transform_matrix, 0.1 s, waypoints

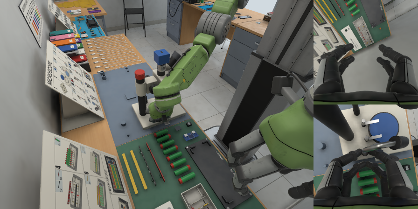R 509 -75 64, -10 -44 -89, -98 19 1, 10, tips 18 -14 146, 18 12 146, -18 5 146, -18 -6 146. L 527 343 352, -1 0 -100, -86 50 1, 59, tips 18 38 147, 18 -37 147, -18 -38 147, -18 38 147. Base. Camera 726 362 614, -31 -64 -70, -90 44 0
right matrix: -0.165 -0.982 -0.096 0.509 -0.875 0.191 -0.444 -0.075 0.454 0.011 -0.891 0.064; gripper: 0.010; thumb: 0.018 -0.014 0.146; index: 0.018 0.012 0.146; middle: -0.018 0.005 0.146; ring: -0.018 -0.006 0.146
left matrix: -0.503 -0.865 -0.005 0.527 -0.865 0.502 0.004 0.343 -0.001 0.006 -1.000 0.352; gripper: 0.059; thumb: 0.018 0.038 0.147; index: 0.018 -0.037 0.147; middle: -0.018 -0.038 0.147; ring: -0.018 0.038 0.147
base: 0.000 0.000 0.000

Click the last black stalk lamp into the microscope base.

right matrix: -0.166 -0.981 -0.098 0.510 -0.875 0.192 -0.444 -0.075 0.454 0.012 -0.891 0.059; gripper: 0.000; thumb: 0.018 -0.003 0.141; index: 0.018 -0.005 0.138; middle: -0.018 -0.012 0.138; ring: -0.018 0.010 0.137
left matrix: -0.502 -0.865 -0.005 0.527 -0.865 0.502 0.003 0.344 0.000 0.006 -1.000 0.352; index: 0.018 -0.038 0.147
base: 0.000 0.001 0.000
